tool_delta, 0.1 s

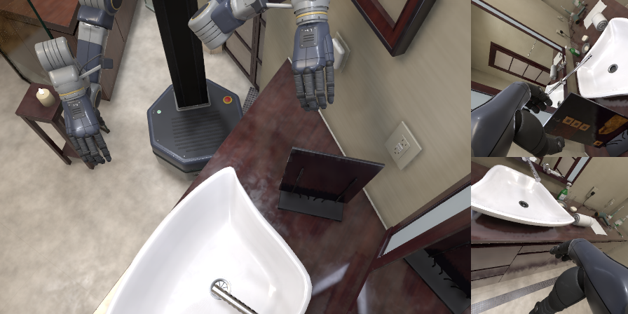R -345 852 467, 10 99 -5, 27 -8 -96, 96, tips 15 -12 123, 21 106 124, 4 106 125, -13 107 122, -28 104 102. L 160 627 452, 31 89 -34, 27 26 93, 57, tips 15 -11 124, 21 -83 125, 4 -83 125, -12 -83 122, -28 -85 109. Camera 1873, 0 90 44, 100 0 0

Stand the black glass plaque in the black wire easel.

R500500500500500500500t500500500 L508517492499500500501t500500499i500500500m500500500r500500500l500500500
